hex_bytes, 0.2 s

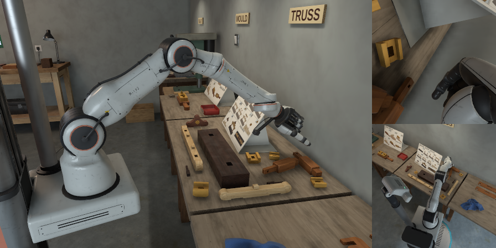R 501 485 1043, 77 59 -22, 13 19 97, 38, tips 21 25 176, 21 108 178, 9 62 106, -14 57 94, -30 56 85. Base. Camera 592, -1 36 93, 100 2 0

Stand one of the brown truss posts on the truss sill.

7E77D982389E86191CB82800800800800800800800800800800800800800800800800800800
